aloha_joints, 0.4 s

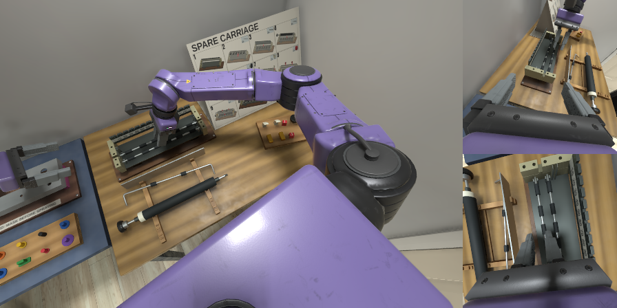R joints 67 35 100 90 61 79 -54, 535 -54 904, 5 39 -92, 99 -12 0, 24. L joints 111 28 13 68 61 -80 75, 594 210 971, 5 -87 -50, -100 -6 0, 94. Torso joints 801. Base. Head -36 63. Camera 102 -37 1497, 37 -27 -89, -59 -81 0
[1.946, 0.496, 0.234, 1.184, 1.058, -1.394, 1.309, 1.00, 1.174, 0.615, 1.748, 1.575, 1.073, 1.374, -0.951, 0.25, 0.801, 0.000, 0.000, 0.000, -0.628, 1.096]

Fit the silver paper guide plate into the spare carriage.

[1.939, 0.494, 0.235, 1.178, 1.059, -1.396, 1.310, 1.00, 1.123, 0.655, 1.741, 1.837, 0.931, 1.379, -0.695, 0.25, 0.802, 0.000, 0.000, 0.000, -0.628, 1.096]
